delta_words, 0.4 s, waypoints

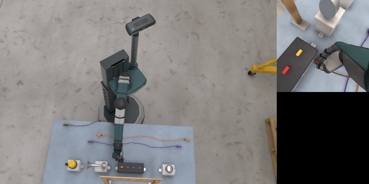R -27 2228 351, 58 76 -30, -80 60 -3, 10, tips 14 30 124, 25 55 125, 9 54 125. Base. Camera 3116, 5 91 41, 100 -5 0

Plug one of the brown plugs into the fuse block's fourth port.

R right 2 up 2 near 14 tipaway 0 close 10t506538482i495482491m495481489 B500500500
